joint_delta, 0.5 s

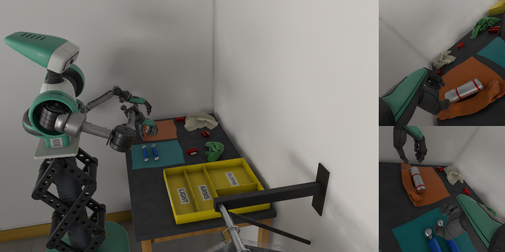R joints 67 13 -90 97 37 -61 61, 408 156 86, -5 9 -99, 83 56 1, 34, tips 15 23 125, 21 71 125, 4 71 126, -13 72 122, -28 74 109. L joints -16 20 27 123 38 -63 -12, 415 390 102, 23 -1 -97, -97 1 -23, 34, tips 15 -22 124, 21 -71 125, 4 -71 125, -12 -72 121, -28 -73 110. Torso joints 345. Base. Camera 329 -1633 1069, 16 87 -47, 98 -19 -3

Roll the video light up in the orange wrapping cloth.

R459362505374424456642499t500500499i500500500m500500500r500501500l500500500 L547553493408507448504501t500500500i500499500m500500500r500500500l500500500 B500500500
